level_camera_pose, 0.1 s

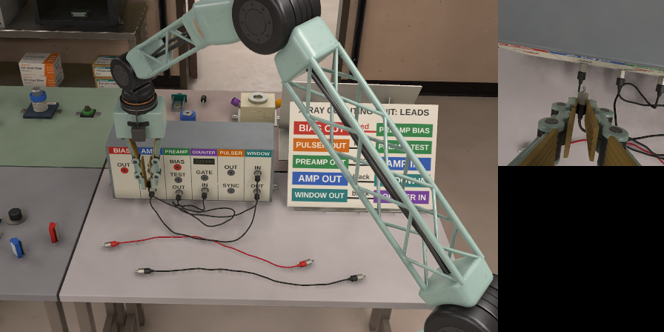R -253 960 1264, 1 100 4, 100 -1 1, 13. Camera 1087, 1 58 81, 100 -2 0
R437740566501600504600499501013

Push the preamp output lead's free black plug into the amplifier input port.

R436740571500600505600500499000
